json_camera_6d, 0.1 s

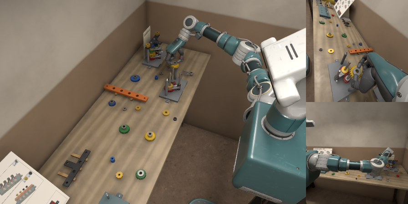R 118 -205 1217, 6 80 60, -93 27 -26, 11, tips 17 28 107, 18 64 108, 6 45 63, -10 43 56, -22 42 50. Base. Camera 924, 0 -67 -74
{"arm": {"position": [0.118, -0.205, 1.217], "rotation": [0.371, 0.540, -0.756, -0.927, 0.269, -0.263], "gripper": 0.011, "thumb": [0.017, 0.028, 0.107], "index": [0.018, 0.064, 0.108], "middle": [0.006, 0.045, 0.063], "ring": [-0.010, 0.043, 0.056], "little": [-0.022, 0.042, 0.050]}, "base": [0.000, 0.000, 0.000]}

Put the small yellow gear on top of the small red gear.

{"arm": {"position": [0.117, -0.203, 1.220], "rotation": [0.370, 0.540, -0.756, -0.927, 0.270, -0.261], "gripper": 0.000, "thumb": [0.019, 0.039, 0.102], "index": [0.020, 0.053, 0.102], "middle": [0.006, 0.045, 0.063], "ring": [-0.010, 0.043, 0.056], "little": [-0.022, 0.042, 0.050]}, "base": [0.000, 0.000, 0.000]}
